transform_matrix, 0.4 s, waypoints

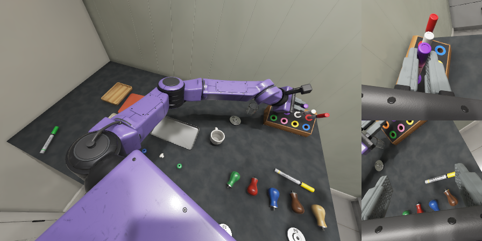R 475 -265 1120, 54 25 -80, 0 -95 -30, 94. L 703 -97 985, 60 -70 -39, -78 -39 -50, 16. Base. Head 40 55. Camera 106 46 1406, 44 37 -82, 64 -77 0
right matrix: 0.843 -0.004 0.537 0.475 -0.166 -0.953 0.253 -0.265 0.511 -0.303 -0.804 1.120; gripper: 0.094
left matrix: -0.194 -0.776 0.600 0.703 -0.604 -0.387 -0.696 -0.097 0.773 -0.498 -0.394 0.985; gripper: 0.016
base: 0.000 0.000 0.000
head: 0.698 0.960

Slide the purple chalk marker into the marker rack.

right matrix: 0.843 -0.004 0.537 0.475 -0.166 -0.953 0.254 -0.266 0.511 -0.303 -0.804 1.120
left matrix: -0.196 -0.776 0.600 0.708 -0.603 -0.387 -0.698 -0.095 0.773 -0.498 -0.392 0.975; gripper: 0.000
